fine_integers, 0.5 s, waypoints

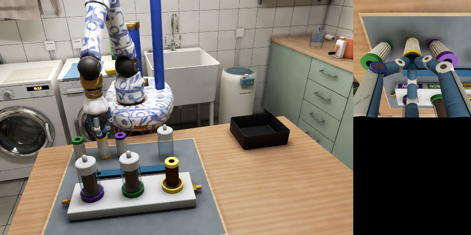R 380 -108 988, 1 -1 -100, 51 86 0, 10, tips 0 -13 146, 12 6 146, -11 6 146. Base. Camera 1278 70 1507, -88 11 -47, 13 99 -2
38036,-10786,98795,8201,30254,-71,1012,0,-1336,14601,1195,633,14596,-1065,617,14613,0,0,0

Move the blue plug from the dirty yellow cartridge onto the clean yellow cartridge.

38137,-10792,97711,8225,30252,-63,0,0,-605,14243,202,137,14034,-114,26,14059,-1,-9,0
